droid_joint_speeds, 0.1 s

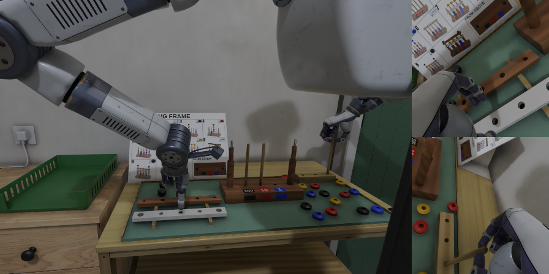R joints 40 59 -53 84 96 -53 -54, 541 -325 173, 0 -1 -100, 50 87 0, 1, tips 17 34 106, 19 56 108, 7 44 73, -10 40 64, -21 39 58. L joints 31 71 -95 123 -13 -53 100, 328 287 77, 0 0 -100, -100 0 0, 46, tips 15 -16 124, 24 -77 125, 7 -77 125, -10 -40 66, -22 -39 60. Torso joints 876. Base. Camera -254 295 411, 96 -13 -25, -13 -99 2

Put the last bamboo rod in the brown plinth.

[0.14, 0.14, -0.01, 0.21, 0.02, -0.11, 0.19, 1.00, 0.000, 0.000, 0.000, 0.008, -0.015, 0.001, 0.001, 0.001, -0.018, 0.000, 0.000, -0.018, -0.003, 0.001, -0.013, -0.01, 0.00, 0.00, -0.01, -0.01, 0.00, 0.01, 0.52, 0.000, 0.000, 0.000, 0.000, 0.000, 0.000, 0.000, 0.000, 0.000, 0.000, 0.000, 0.000, 0.000, 0.000, 0.000, 0.003, 0.000, 0.000, 0.00]
